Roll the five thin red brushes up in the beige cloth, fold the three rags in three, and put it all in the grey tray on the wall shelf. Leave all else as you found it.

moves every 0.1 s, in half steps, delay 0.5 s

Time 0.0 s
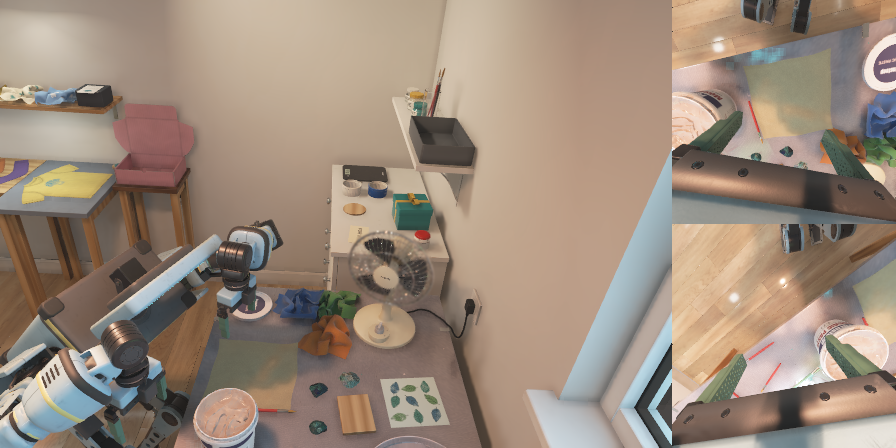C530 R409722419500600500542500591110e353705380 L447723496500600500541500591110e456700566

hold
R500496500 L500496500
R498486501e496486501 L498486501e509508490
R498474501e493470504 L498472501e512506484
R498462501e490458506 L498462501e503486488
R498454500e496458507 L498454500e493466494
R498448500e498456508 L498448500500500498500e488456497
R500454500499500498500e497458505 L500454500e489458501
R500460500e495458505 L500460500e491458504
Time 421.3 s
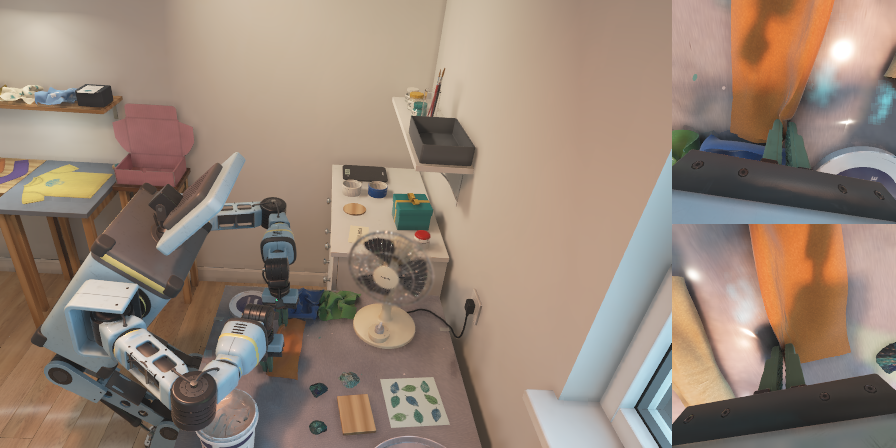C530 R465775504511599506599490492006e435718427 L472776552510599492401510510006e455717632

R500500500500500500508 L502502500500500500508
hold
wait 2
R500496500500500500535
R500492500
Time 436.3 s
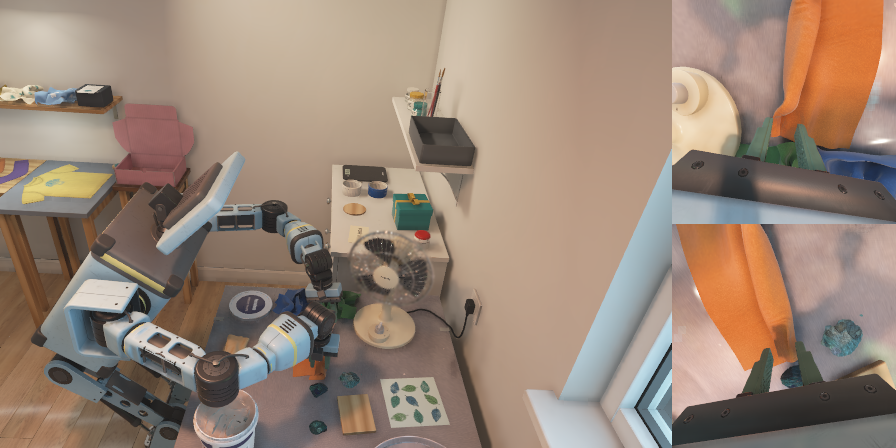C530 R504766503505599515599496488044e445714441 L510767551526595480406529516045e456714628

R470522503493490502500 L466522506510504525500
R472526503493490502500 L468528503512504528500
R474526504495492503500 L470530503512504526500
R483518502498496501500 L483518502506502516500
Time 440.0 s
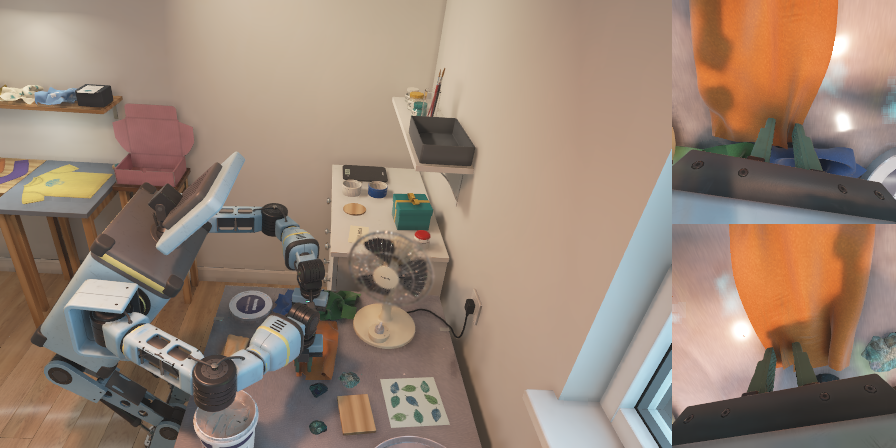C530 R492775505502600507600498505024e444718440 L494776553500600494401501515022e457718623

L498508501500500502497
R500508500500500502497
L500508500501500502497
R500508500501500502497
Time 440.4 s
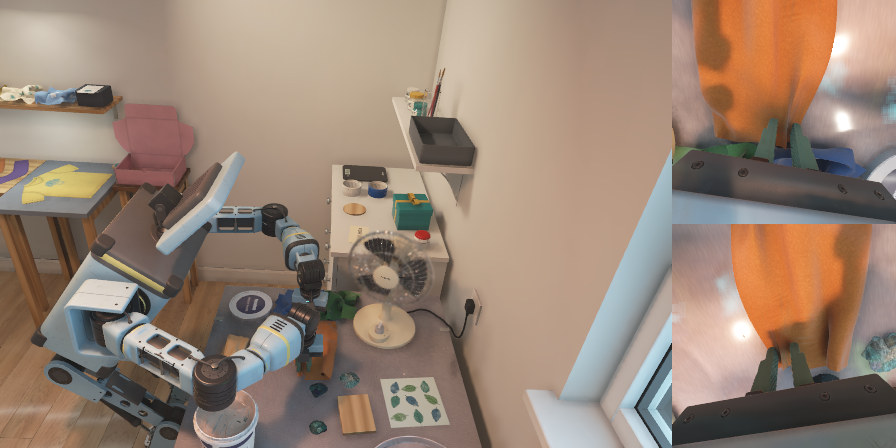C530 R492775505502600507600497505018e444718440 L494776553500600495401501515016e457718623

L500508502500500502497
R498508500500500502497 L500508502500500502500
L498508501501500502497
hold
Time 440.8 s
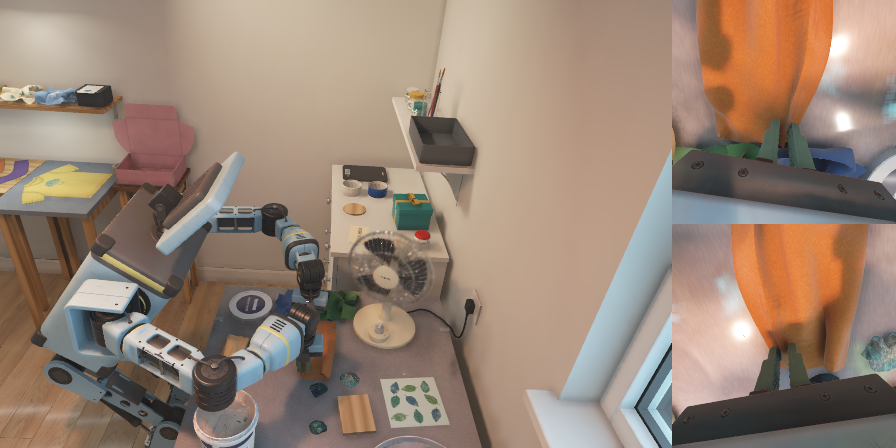C530 R492775505502600507600498505013e444718440 L493776553500600495401501515011e457718623

hold
hold
hold
L500508502500500502508
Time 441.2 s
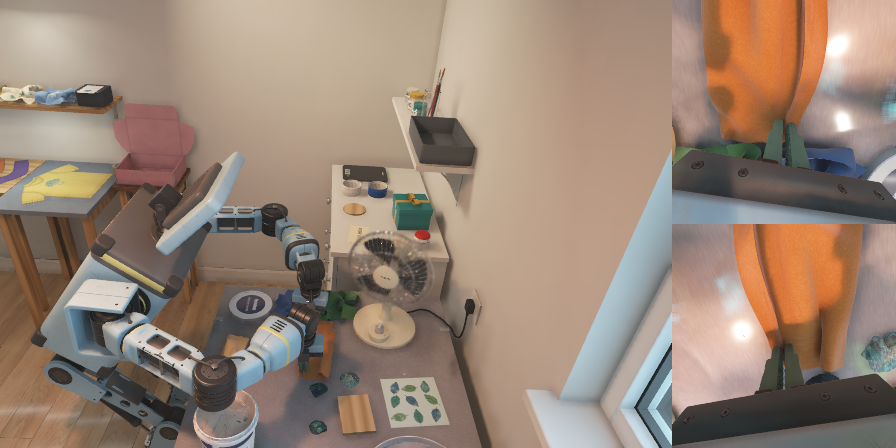C530 R492775505502600507600498505004e444718440 L494776553500600495401501515002e457718623

hold
hold
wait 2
R499490498504510499497 L500490500494486499504e496490516
R499472498509518496500 L500472498489476493500
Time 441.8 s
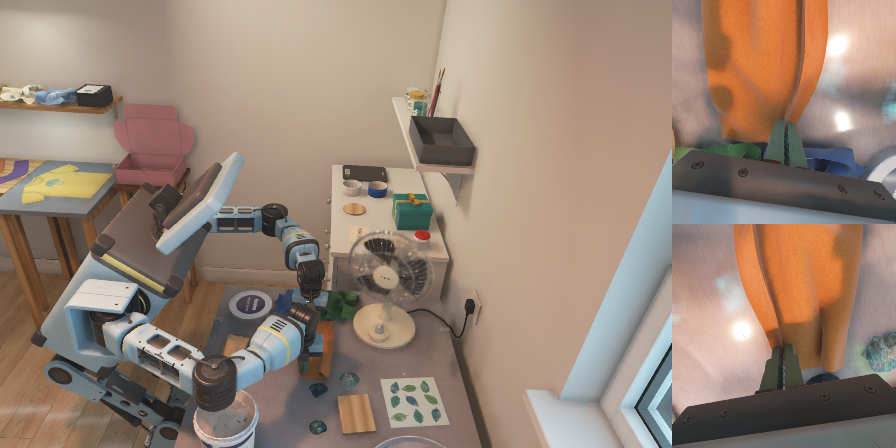C530 R492775505502600507600498505004e444718440 L493776553500600495401500515003e457718623

R499456498511512490500 L502456499486482488500
R499452498508504485500 L500452498487494485500
R500448498509500482500 L502448499490500483500
R500446500509498482500 L502446499492502482500
R500442498507498481504 L502444499494500482500
R500440498502500482500e486470482 L502440500495500480500
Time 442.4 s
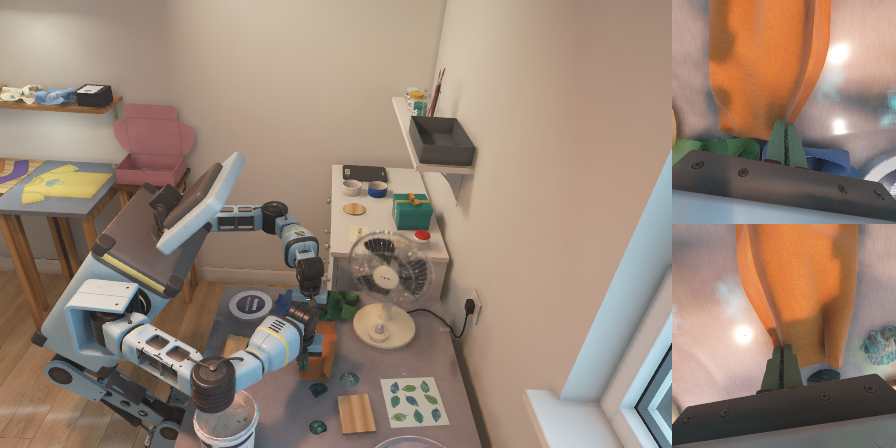C530 R491772505505599511600496497002e442716436 L494772553504599490400504505002e456715627

R500440498500500482500e489470487 L502440500497500481500
R502438500500500482500e488472489 L502438500498500481500e493464511
R504436501500500482500e488472491 L502436499498500481500e494460507
R504432499501500480500 L502432499498500481500
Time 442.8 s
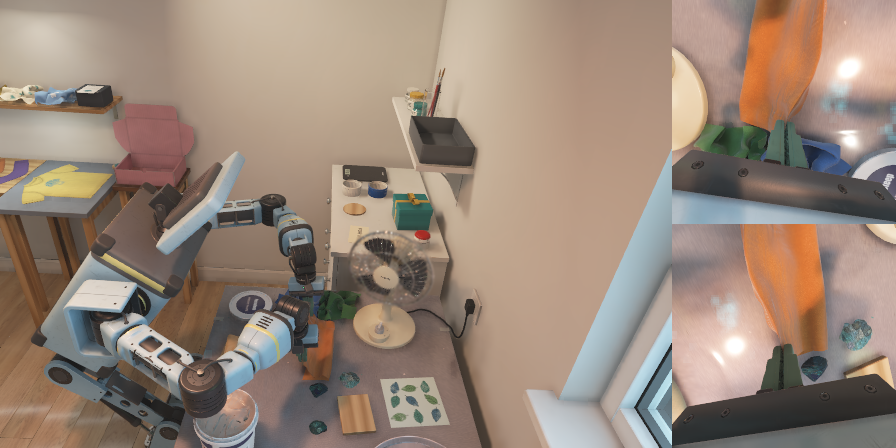C530 R491760504518597516598482497002e438712431 L494761552517597483402517504002e454710633

R504430499499500477500 L504430499499502479500
R506424499500500473500 L506422499498502475500
R506418499498500473500 L506418499498500473500
R506420499498500475500 L506420499498500473500
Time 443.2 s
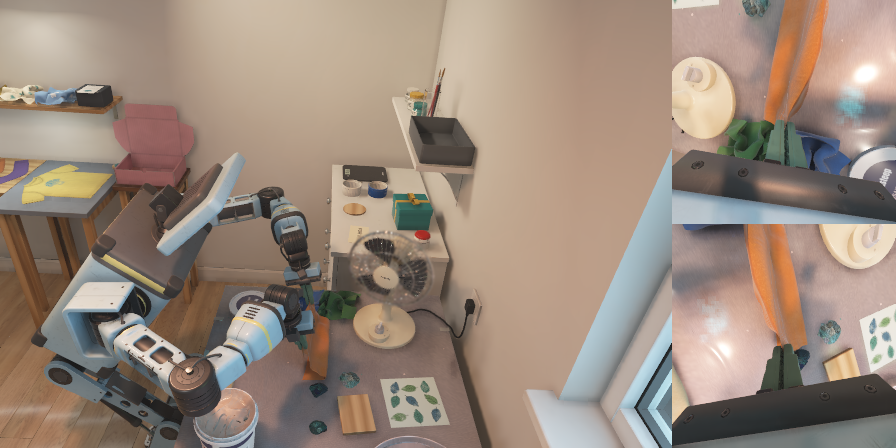C530 R491747504531593517595469497002e436706428 L494748552530593481405531503002e453703635

R504448499500500484500 L504450501500500484500
L502484500499500494500
R502500500
hold
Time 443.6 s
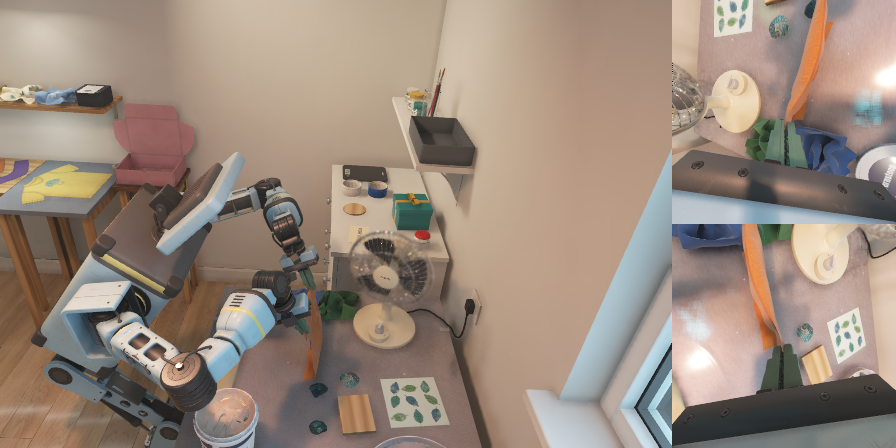C530 R492731504547586517588453497002e433700426 L495732552545587479412547503002e451695637

L500500500
hold
hold
hold
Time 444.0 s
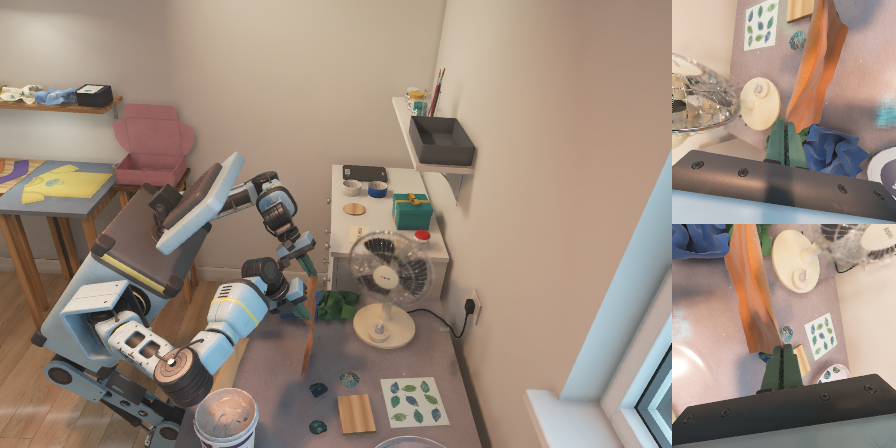C530 R493722503555581517583444497002e432698426 L496723552554581479417556503002e450693637

hold
hold
hold
hold
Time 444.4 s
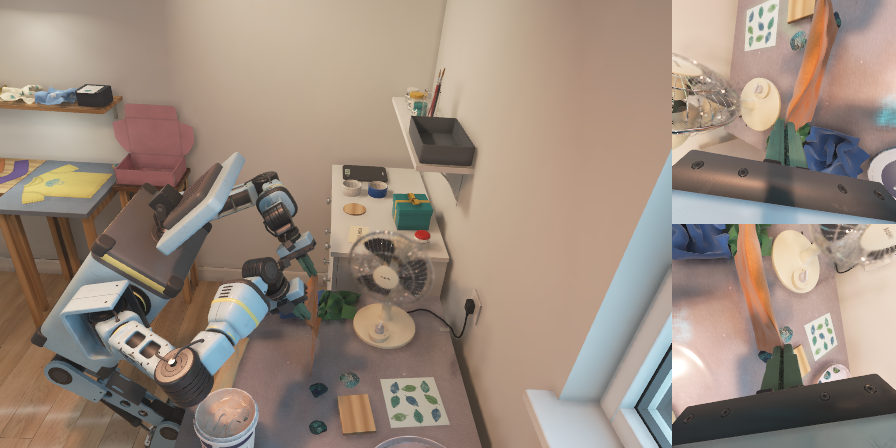C530 R493722504555582517583444497002e432698426 L496723552554581479417556503002e450693637

hold
hold
hold
hold
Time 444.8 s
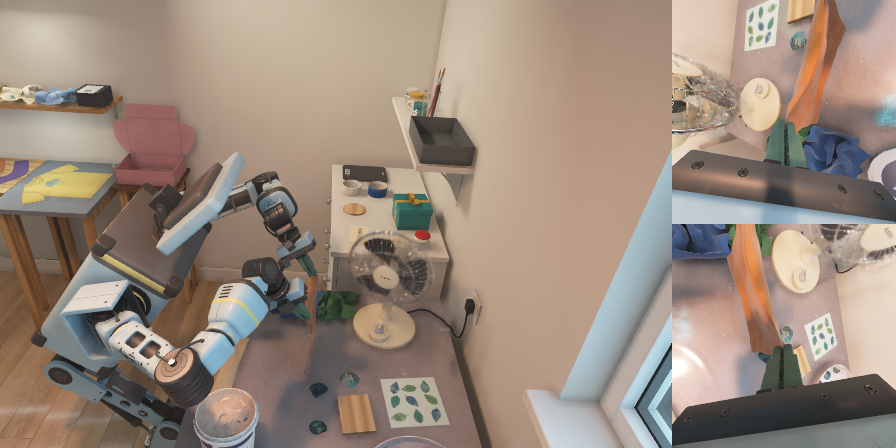C530 R493722504555582517583444497002e432698426 L496723552554581479417556503002e450693637

hold
hold
hold
R504500499499500496500 L504498499501500496500
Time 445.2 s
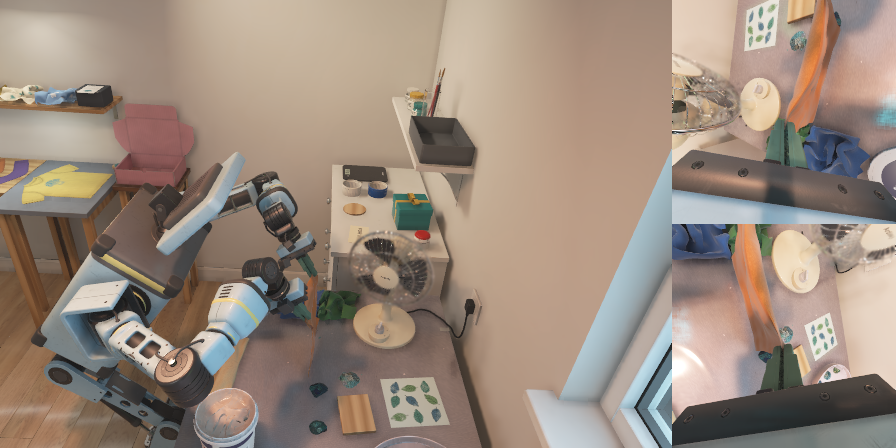C530 R493722504555582517583444497002e432698426 L496723552554581479417556503002e450693637

R510498500500500492500 L510498500500500492500
R513498499500500490500 L510498500499500489500
R511498499500500490500 L510498500499500489500
R510498500499500489500e497496497 L511498499500500490500
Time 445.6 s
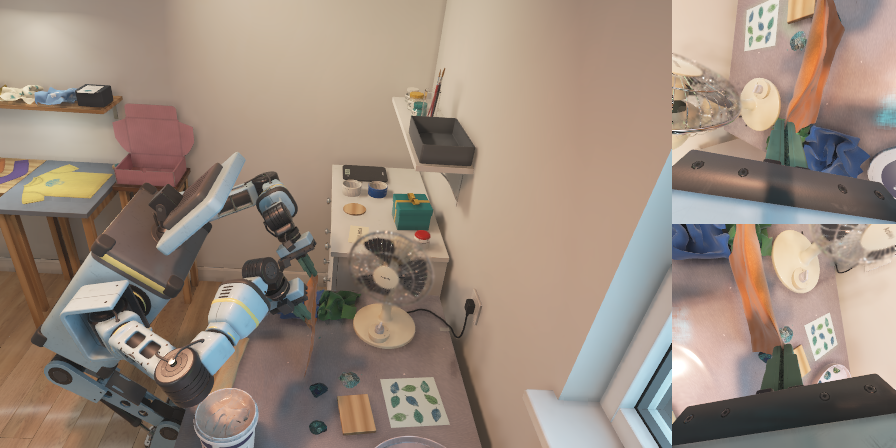C530 R493722504555582517583444497002e432698426 L496723552554581479417556503002e450693637

R510498500498500491500 L511498499500500492500
hold
R502500500500500498500
hold
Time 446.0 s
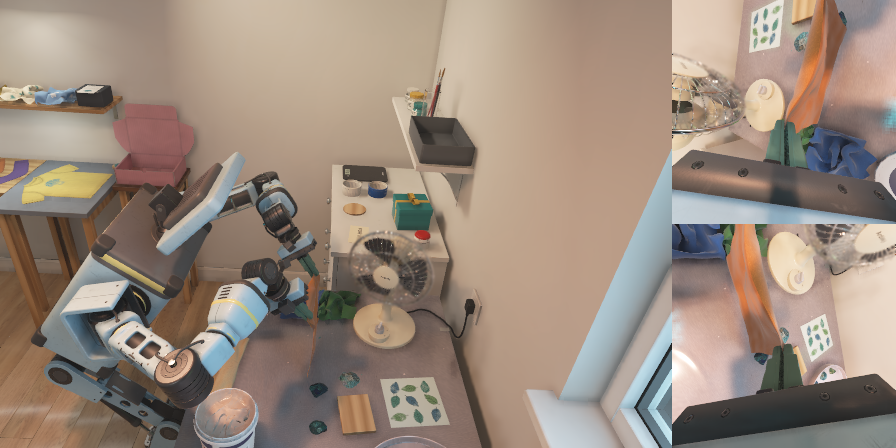C530 R495722503560578517580440497002e432699426 L498723552559578479420560503002e450693638

hold
hold
R504500499500500498500 L506500499500500498500
R531502499500500492500 L531502499500500492500
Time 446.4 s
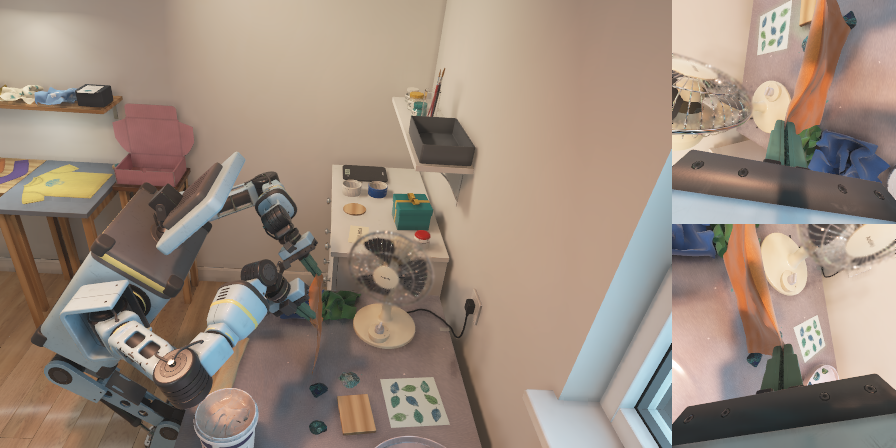C530 R497722504563576516577436497002e432698425 L499722552562575478423564503002e450693638

R560504498499500485500 L560504498500500484500e503504495
R573506497498500481500 L575504498498500481500e507510489
R563508495500500484500 L565506497500500484500e506512491
R508524500500500500500 L508524500500500500500
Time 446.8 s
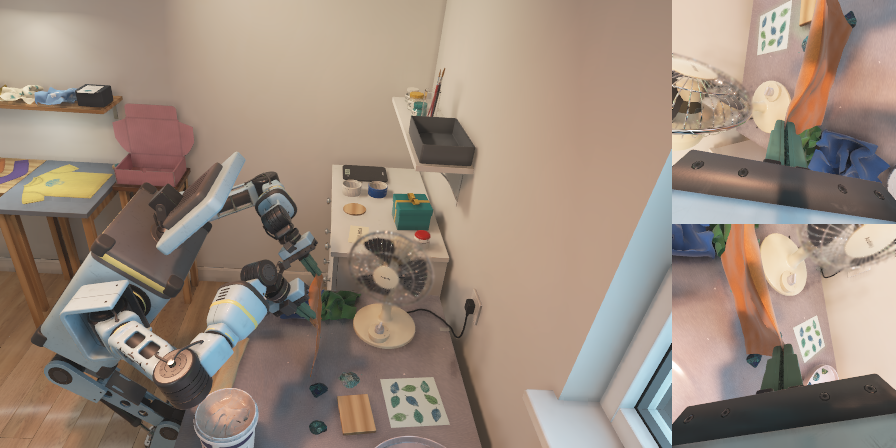C530 R497722504564575517577436497002e432698425 L499722552562575478423564503002e450693638

R450542502500500516500 L448542502500500516500
R423554504502500527500e487502485 L423556504500500527500
R425566502502500533500 L425566502503500532500
R435568503502500535500 L435568503502500535500
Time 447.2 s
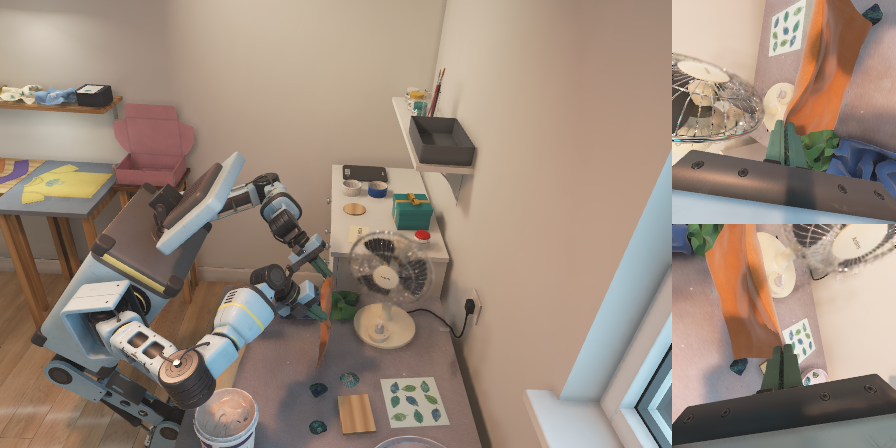C530 R509723503571568516570428497002e434702428 L512723552570569478430572502002e451695636

R440566502500500535500 L442564502502500535500
R444558503502500535500 L444558503502500535500
R444556503501500537500 L444556503501500537500
R442556502501500537500 L442556502501500537500
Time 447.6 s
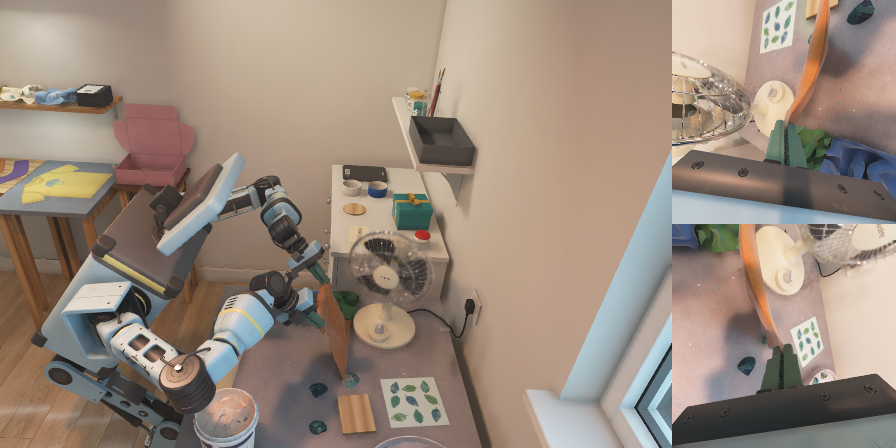C530 R499732504562577517578438497002e433703425 L502733552561576478422563503002e451698638

R440556502501500537500 L442556502503500538500
R442554502501500537500 L442554502503500538500
R448548502502500535500e503514503 L446548501502500535500
R467528502501500523500 L467528500501500523500
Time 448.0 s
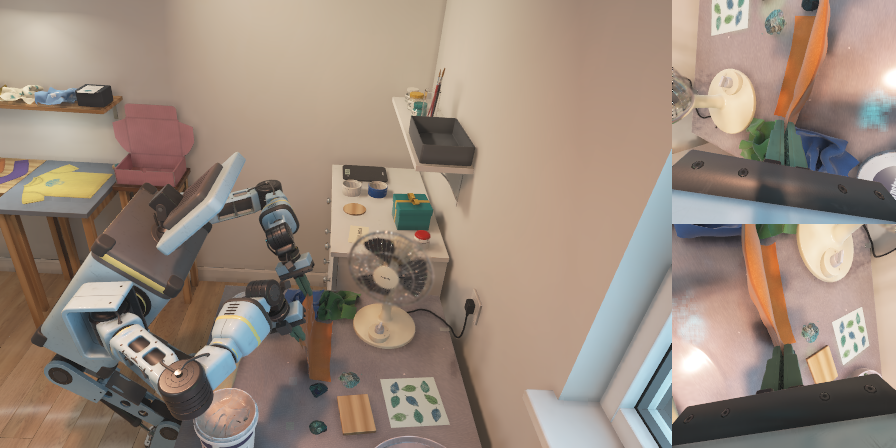C530 R487746504540590518591460496002e433707425 L489746552539590479409540503002e452704638

L490510500
hold
hold
hold
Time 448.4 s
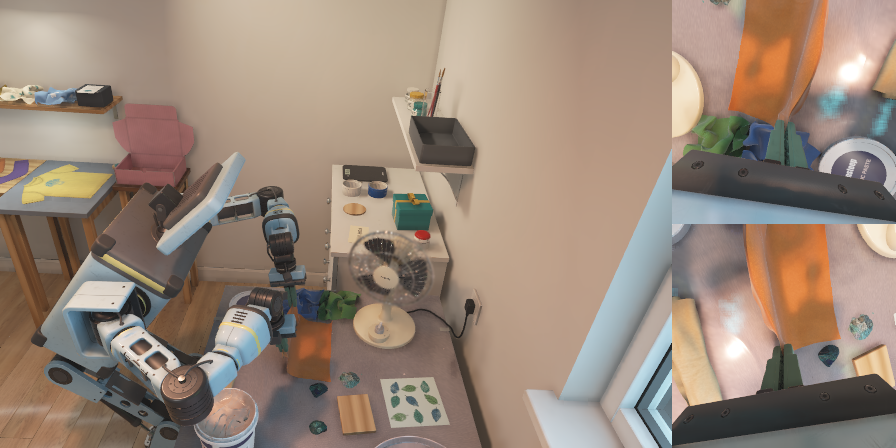C530 R474757504514597518599486496002e433712425 L477758553513597481401514503002e453710638

hold
hold
R502500500
hold
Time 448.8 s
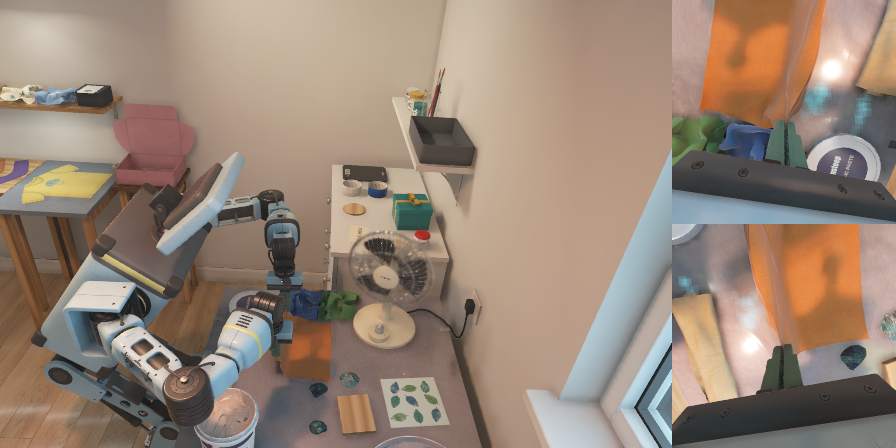C530 R472760504508598518600493496002e434712425 L474761553506598481400507503002e453711638

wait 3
R494508499501500511500 L494506501501500511500
R488514499499500520500 L487512501503500521500
R485516501498500524500 L485516501502500525500
R487514501498500524500 L487516501502500523500e505506487
R487516501498500524500 L487516501502500523500
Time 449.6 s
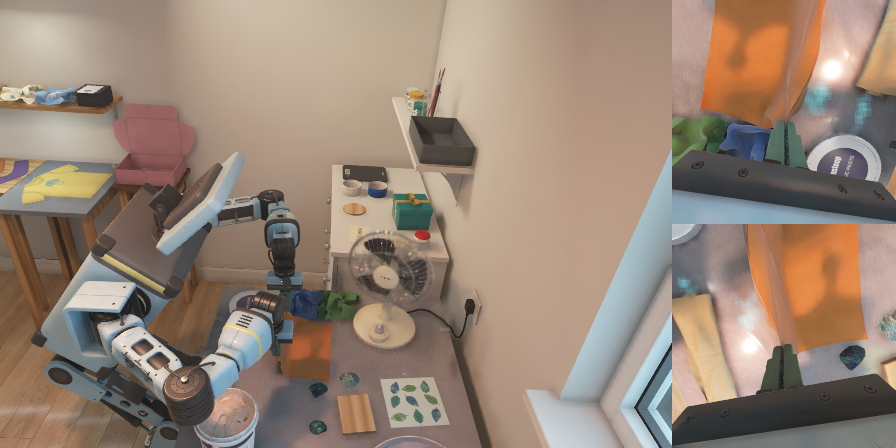C530 R472760505508598518600493496002e434712425 L474761553506598481400507503002e453711638

R487516501498498524500 L488516499502500523500
R490516500498500524500 L489516501504500524500
R490518500499500522500 L489518501504500524500
R488524499498500524500 L487522501504502526500
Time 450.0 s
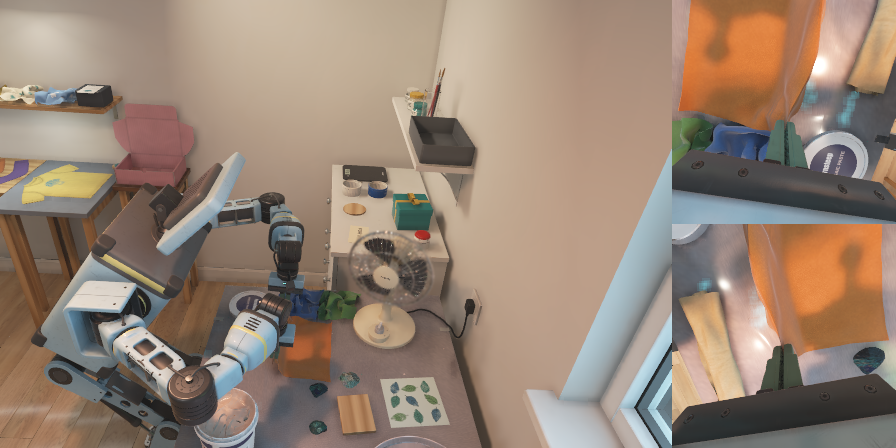C530 R469763505492598518600509496002e436714428 L472764553490598483400491503002e454713635

R485530501498498524500 L485530501504502524500
R485530502496498509500 L485530501504500507500
R484526500494498490500 L485526501505502489500
R484518500494498474500e486492482 L485518501504502474500
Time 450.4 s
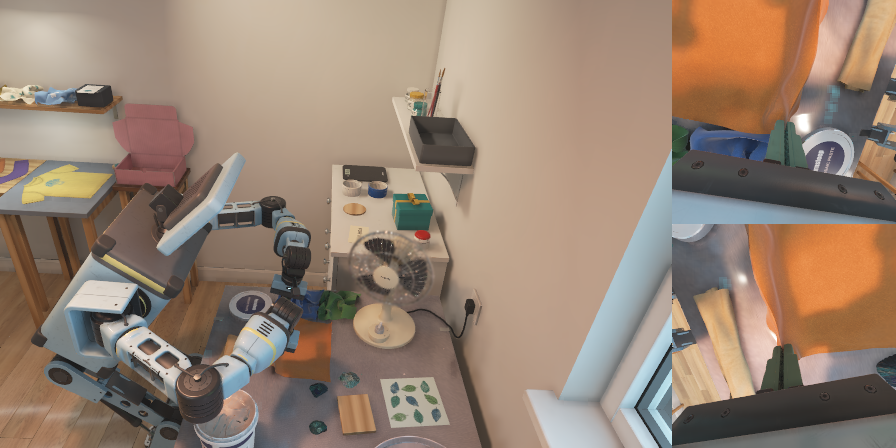C530 R467766505475595516597526497002e438716431 L469767553474595485404474503002e455716632

R485514501496500468500e484486480 L485514501504500468500
R491506502497500479500 L492508500501500478500
hold
R502500500
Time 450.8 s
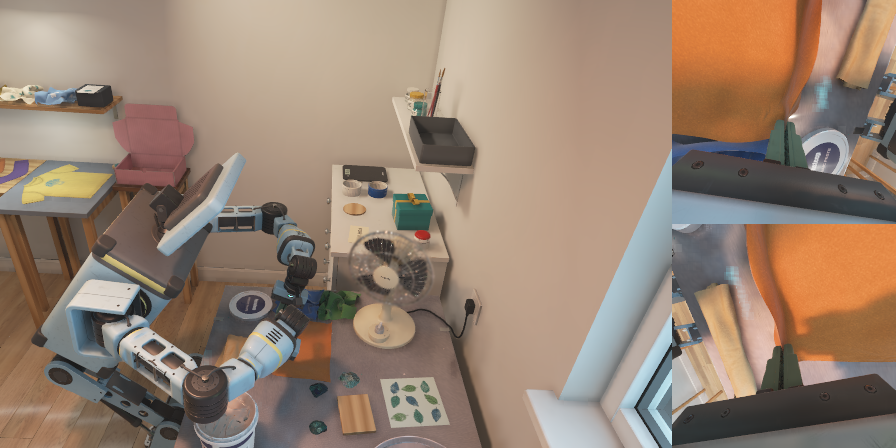C530 R464772505468594513595532497002e439719432 L466773553468594489405468503002e455720630

hold
hold
hold
hold
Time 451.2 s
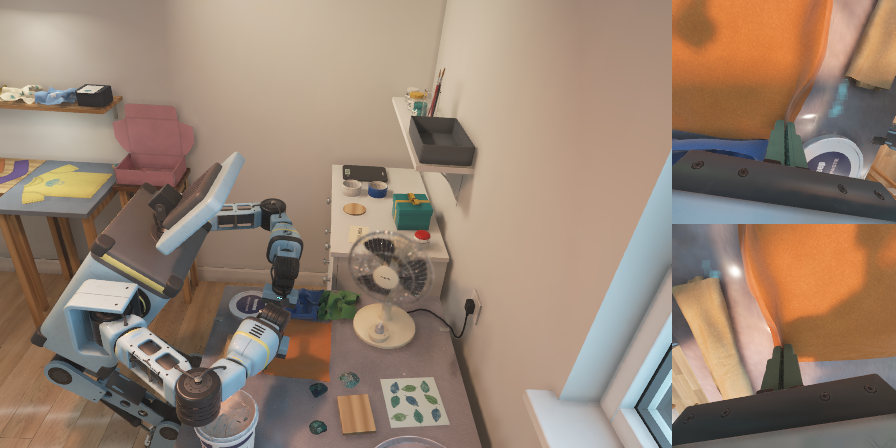C530 R462774505483598511598517496002e437718430 L464775553482598490402483503002e455718633

R500504498499500489500 L499504498500500490500
R499506496497500481500 L499506496503500480500
R497506495496500476500 L498506493504500476500
R499506496495498478500 L499506494503502478500
R500504498497498487500 L499506498501502486500
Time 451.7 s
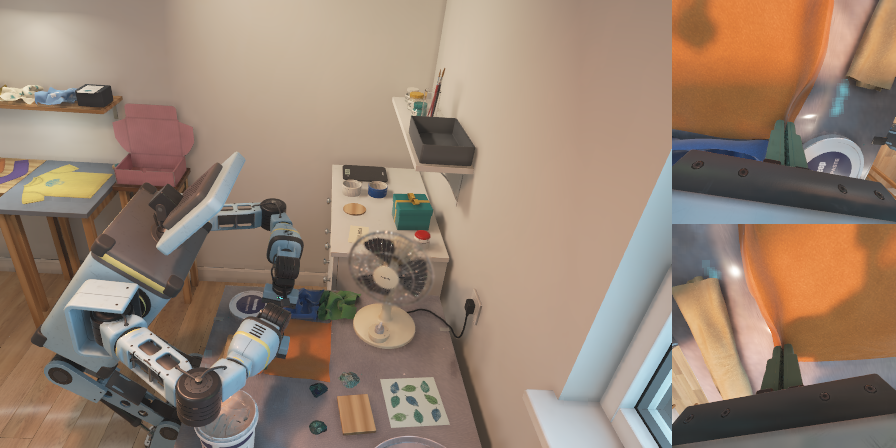C530 R462774505483598511598518496002e437718430 L464775553482598490402482503002e455718632

hold
L500504500
hold
R498502500500500500540 L498504500500498500540
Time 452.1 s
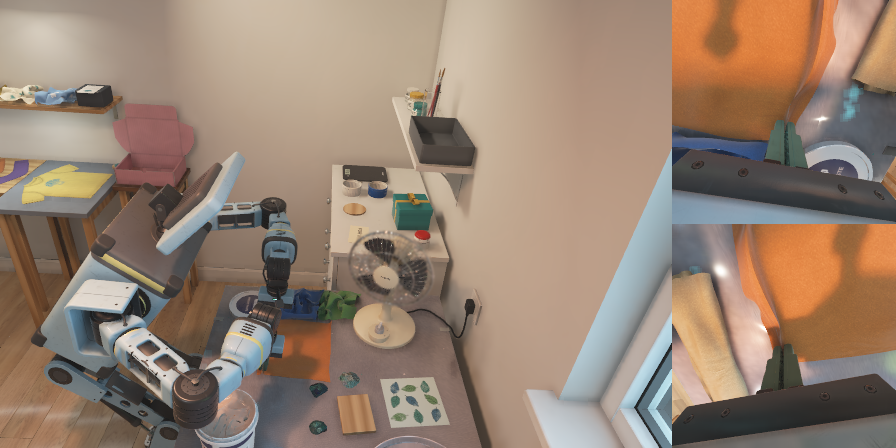C530 R461776504498600508600502497002e436717428 L464776552497600493400498503002e455716632

R490502498498500500540 L490504498500498500540
R480502497498500500540 L482502498500500500538
R476500498500500500533 L476502498
R478500499 L476502498
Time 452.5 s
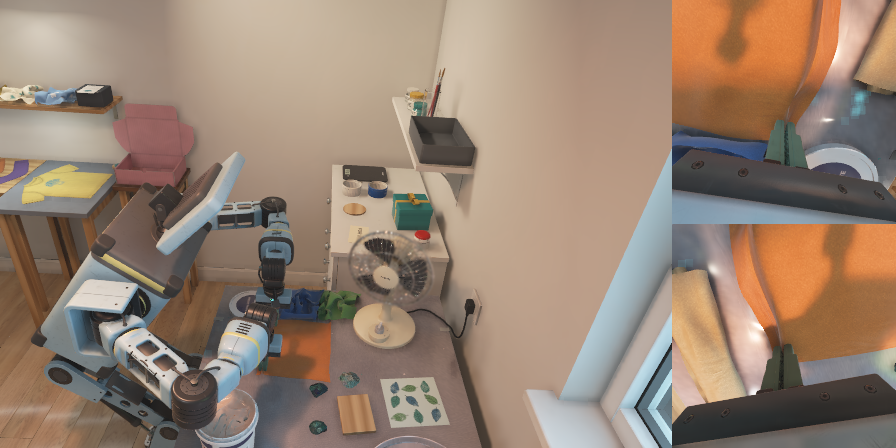C530 R461776504500600507600501497002e435717427 L464776552500600493400500504002e455716632

R486502499 L484502500
R494500501 L492502500
R498500501
hold
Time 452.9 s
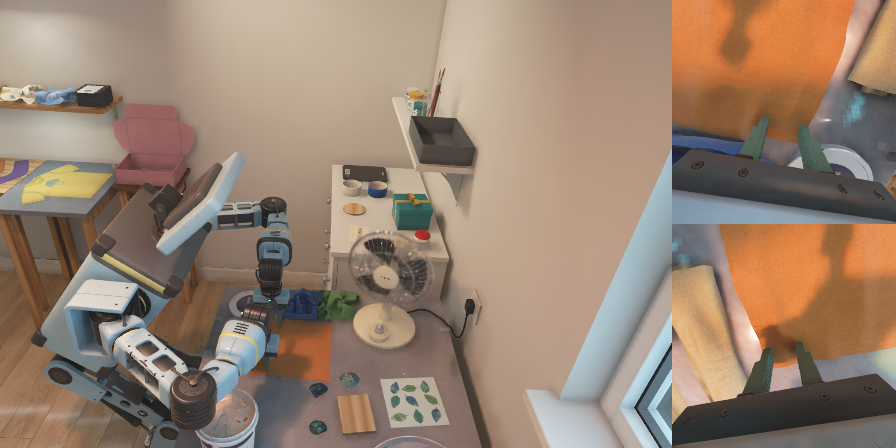C530 R458776504500600507600500497045e435717426 L461776552500600493400501503050e455716632

hold
R506488499502500500494 L506490501500500502492
R514474501504500499500 L512476501498500501500
R522468501503500497500 L524466502497500497494
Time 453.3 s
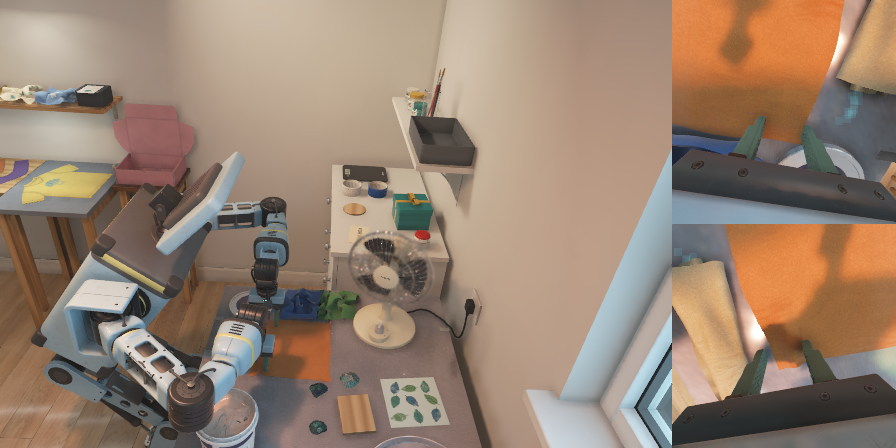C530 R456776503500600507600500497050e434717426 L459776551500600493400501503050e455716632

R531468501503500495500 L533468502495500495500
R541472500502500492500 L543470502496500493500
R552476498502500492500e506482508 L549476502498500493500
R562482499 L560482500e501484494
R568490498 L570490501
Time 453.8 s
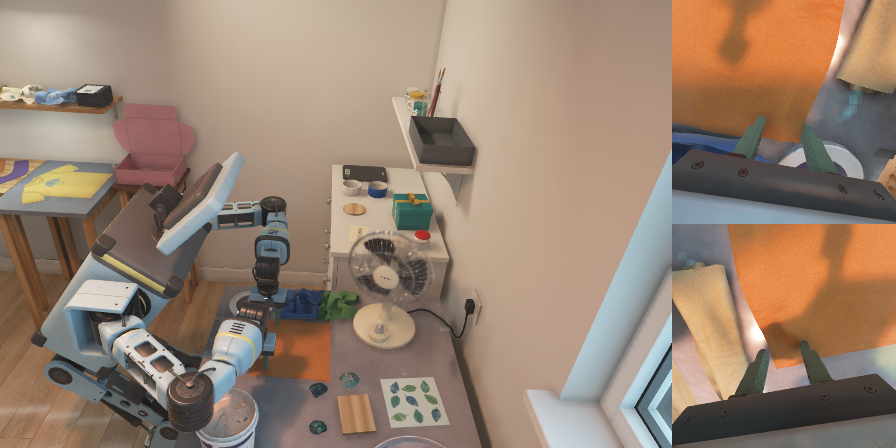C530 R458772504501600509600500497044e434716426 L460773552500600492400500503050e455714633

R575500498 L576500500
R577510496 L576510500
R577518498497500503500 L575518498501500502500
R568524498497500505500 L568522498505500505500
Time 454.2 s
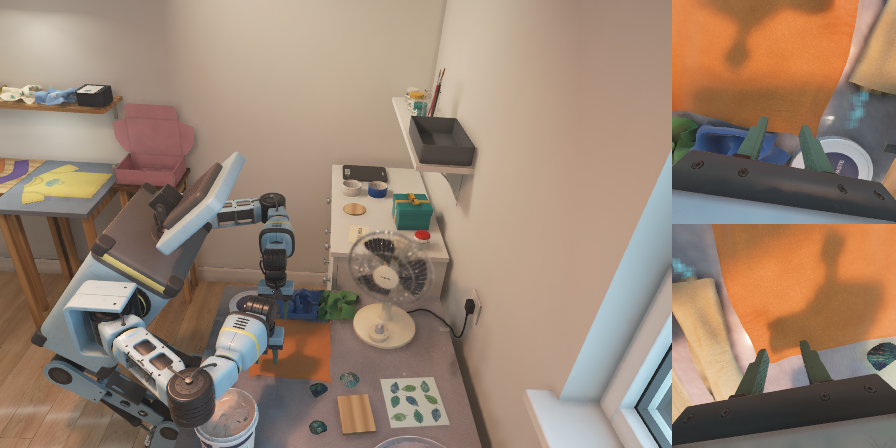C530 R467766504505599510600495497044e435712427 L470767552504599489400505503044e454711633

R542518498497500503500 L541516500
L515506499
hold
L498500500500500500500
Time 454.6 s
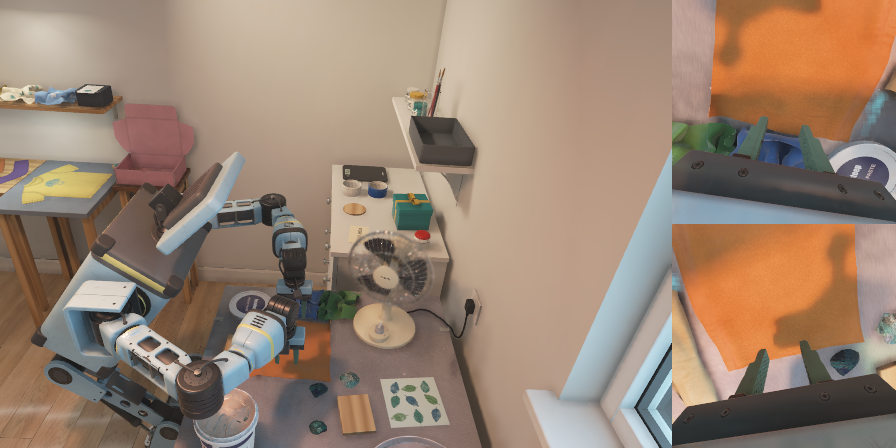C530 R483767503505599510600496497044e440714434 L486768552504599489400504503044e456713628

hold
R500502500
R500508498498500501500 L498508500
R502516499497500503500 L496516499501500502500
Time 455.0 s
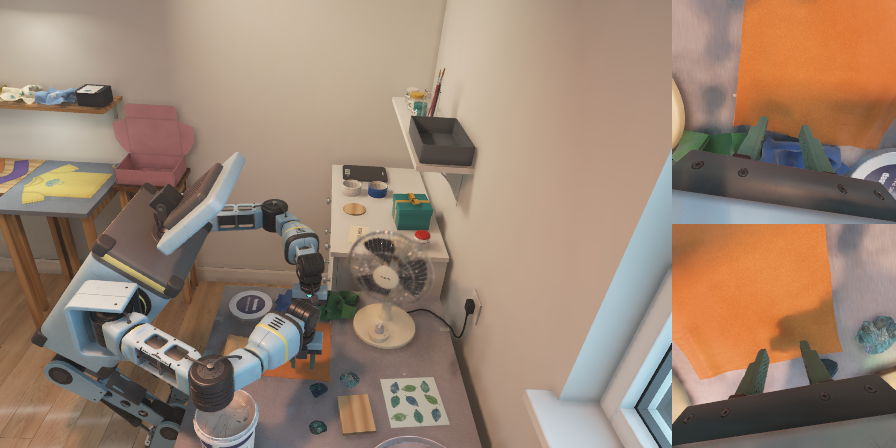C530 R491769503502600509600498497044e442715437 L494770552501600492400502503044e457714624

R502522499497500503500 L496522499503500503500
R502522500498500501500 L499520498504500501500
R500522500 L499522498
R500520500 L498520500
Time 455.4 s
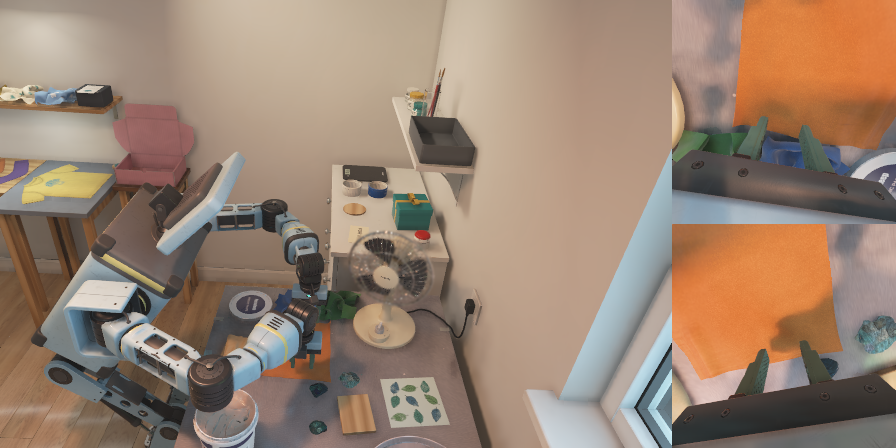C530 R491770503502600508600498497044e443715437 L493770552501600492400502503044e457714624

R500514500 L500514500
hold
hold
R500508500500500502497 L500508500501500502497
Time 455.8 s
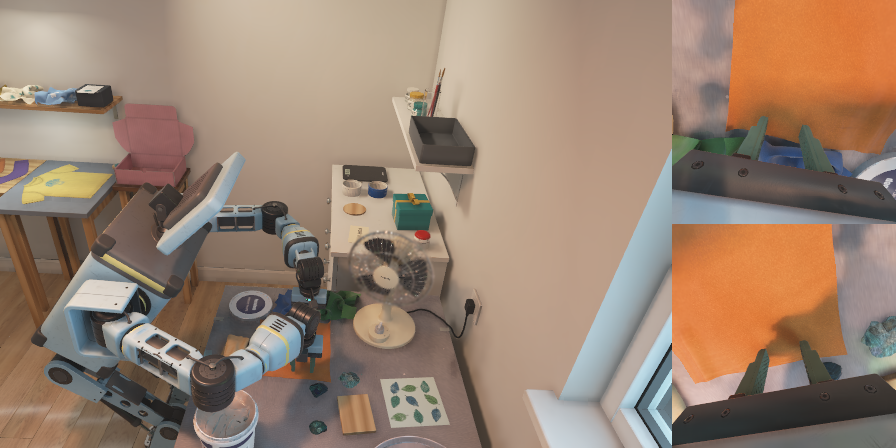C530 R491774503500600506600500497044e443717439 L493775552500600494400500503044e457716623

R498508500500500502508 L498508500
R498508500500500500497 L498506500500500500497
hold
L500508502500500500497
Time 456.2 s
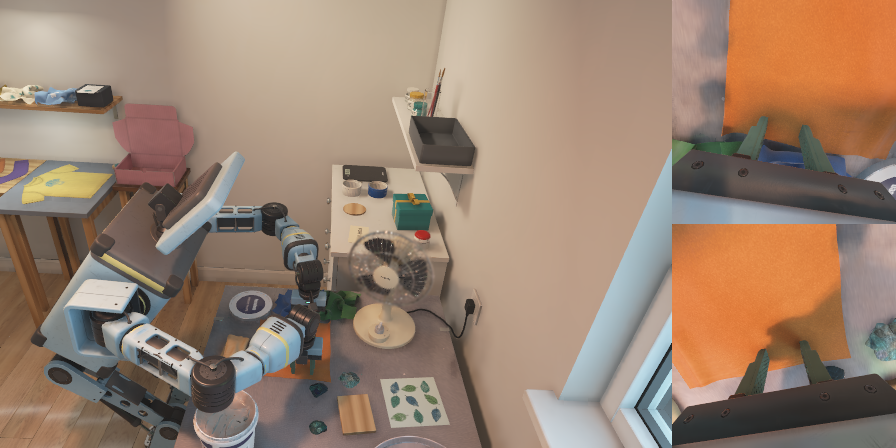C530 R491776503501600506600500497044e443718439 L493776551500600494400500503044e457717623

R500508498500500502497
L500506500500500502497
R500508500500500500497
L500508500500500500497
